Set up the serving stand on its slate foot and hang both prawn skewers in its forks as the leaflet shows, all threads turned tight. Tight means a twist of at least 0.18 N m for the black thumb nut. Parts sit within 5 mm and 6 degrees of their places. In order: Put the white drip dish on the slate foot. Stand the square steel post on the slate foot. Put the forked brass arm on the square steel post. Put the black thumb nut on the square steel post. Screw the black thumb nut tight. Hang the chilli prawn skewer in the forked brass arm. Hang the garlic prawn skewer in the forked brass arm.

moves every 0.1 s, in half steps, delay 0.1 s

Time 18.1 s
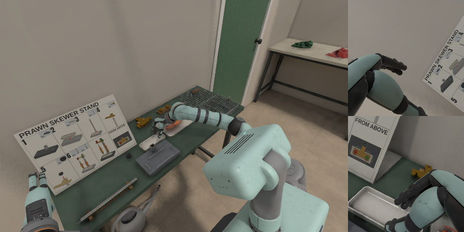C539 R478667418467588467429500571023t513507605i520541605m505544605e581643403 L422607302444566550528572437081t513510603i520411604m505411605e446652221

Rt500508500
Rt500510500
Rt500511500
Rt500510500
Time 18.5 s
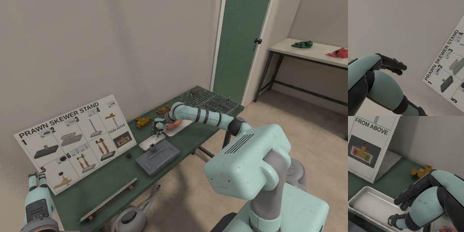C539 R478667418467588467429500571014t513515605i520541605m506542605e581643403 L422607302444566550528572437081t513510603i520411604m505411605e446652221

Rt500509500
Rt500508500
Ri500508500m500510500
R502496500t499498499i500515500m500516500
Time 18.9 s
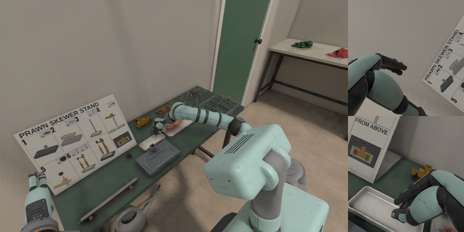C539 R478667418467588467429500571004t513525605i520541605m506542605e581643403 L422607302444566550528572436081t513510603i520411604m505411605e446653221

R502494500t499490500i501520500m500519500
R502492500t500484500i500520500m500520500
R504490500t500482500i500521500m500519500
R504490498t500481500i499520500m500519500
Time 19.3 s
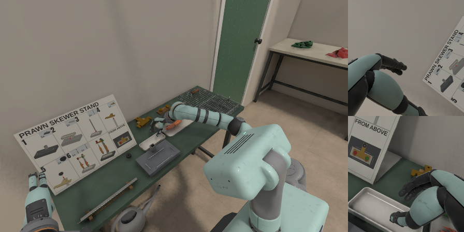C539 R478666418467588467429500571035t513515605i521562606m506564605e581643403 L422607302444566550528572436081t513510603i520411604m505411605e446653221

R504492500t500485500i500515500m500514500
R509502505
R513510511
R517516512i500501500
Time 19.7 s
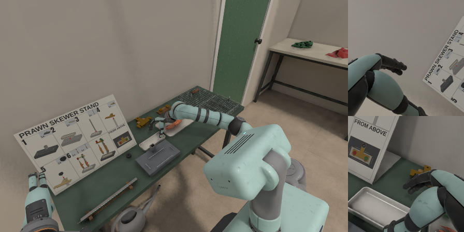C539 R478666419467588467429500571069t513498605i520580606m506580605e581643403 L422607302444566550528572437081t513510603i520411604m505411605e446653221

R517518512
R511510507
hold
hold
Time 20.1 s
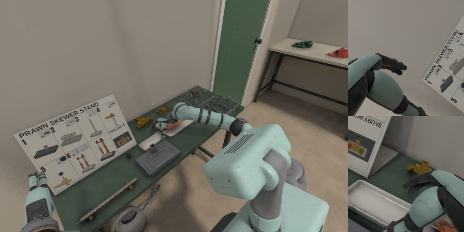C539 R481670421467588467429500571070t513498605i520580606m506580605e584645404 L422607302444566550528572436081t513510603i520411604m505411605e446653221

R502498498
R500506496500498502500
R497514492
R493520491
R491524489t500502500i500498500m500497500
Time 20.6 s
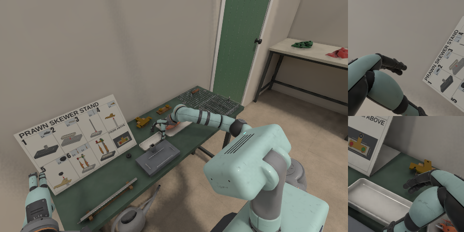C539 R480672420467588467429500570070t513498605i520580606m506580605e584646404 L422607302444566550528572436081t513510603i520411604m505411605e446653221

R493522489t500504500i500496500m500495500
R495526488m500495500
R493528491t499506500i500496500m500495500
Rt499506500i500496500m500495500
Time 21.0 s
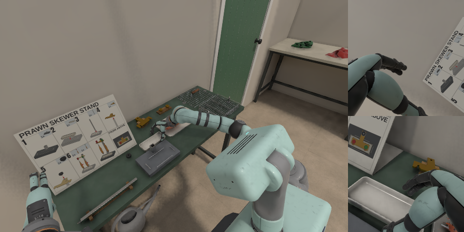C539 R479673419467588465428501570067t513498604i520577606m506576605e582647403 L423607302443566550528572437081t513510603i520411604m505411605e446653221

Rt499507500m500495500
Rt499508501i500496500m500495500
Ri500496500m500495500
Ri500496500m500495500
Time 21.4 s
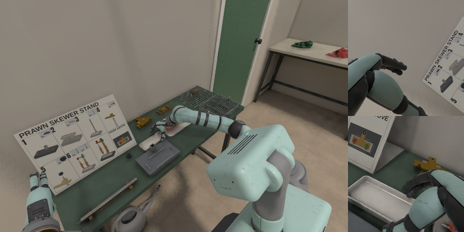C539 R479674419469588464428503569061t514498604i520572606m506570605e581647403 L423607302443566550528572436081t513510603i520411604m505411605e446653221

Ri500496500m500495500
R493524493i500495500m500495500
Rt499503501m500495500
Ri500495500m500495500
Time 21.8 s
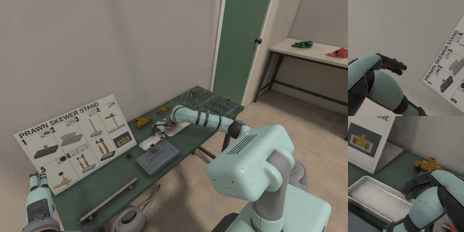C539 R479674419469588464428503569055t514498604i520567606m506564605e581647403 L423607302443566550528572436081t513510603i520411604m505411605e446653221

Ri500495500m500495500
R495522492t499503500i500494500m500495500
R495514492t499502500i500494499m500495500
R497502492i500494500m500495500
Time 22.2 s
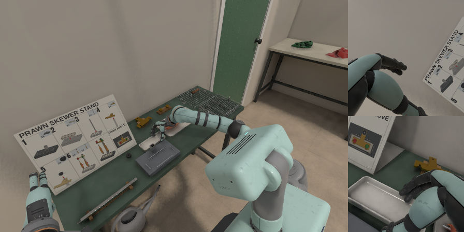C539 R479674418469588464428503569051t514496604i520561606m506558605e581647403 L422607302444566550528572436081t513510603i520411604m505411605e446653221

R497484494i500494500m500495500
R498468496m500495500
R502462498i500494500m500495500
R506468497i500494500m500495500
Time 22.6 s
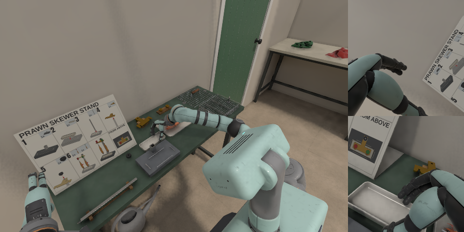C539 R477670418467588466429501570043t513498604i520555605m506552605e581646403 L422607302444566550528572436081t513510603i520411604m505411605e446652220

Ri500494500m500495500
R502496500i500494500m500495500
Ri500494500m500495500
R502498500i500494500m500495500
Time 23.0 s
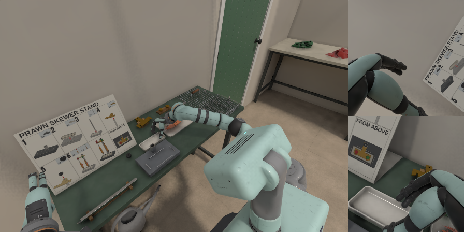C539 R478667418467588467429500570037t513498604i520548606m506546605e581644403 L422607302444566550528572437081t513510603i520411604m505411605e446652220

Rt500506501i499498499m500499499
Rt500515501i498495498m499496498
Rt500507500i500498499m500498500
Rt499504500
